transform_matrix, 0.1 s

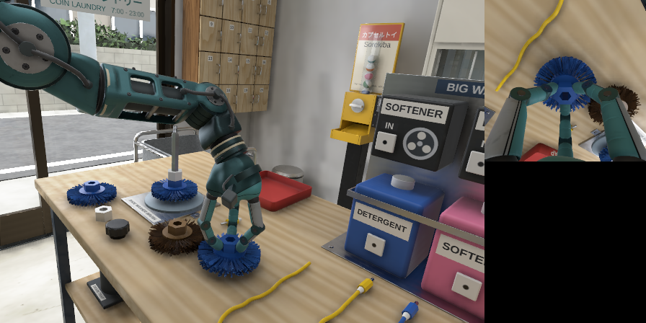R 536 -114 52, 0 0 -100, -24 97 0, 28, tips 0 -22 153, 19 11 152, -20 11 152. Base. Camera 182 -497 366, 66 69 -30, 73 -68 7
matrix: -0.972 -0.237 0.000 0.536 -0.237 0.972 0.000 -0.114 0.000 0.000 -1.000 0.052; gripper: 0.028; thumb: 0.000 -0.022 0.153; index: 0.019 0.011 0.152; middle: -0.020 0.011 0.152
base: 0.000 0.000 0.000

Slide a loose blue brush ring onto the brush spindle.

matrix: -0.972 -0.237 0.000 0.537 -0.237 0.971 0.001 -0.114 0.000 0.001 -1.000 0.053; gripper: 0.013; thumb: 0.000 0.000 0.141; index: -0.008 -0.005 0.135; middle: 0.006 -0.004 0.136
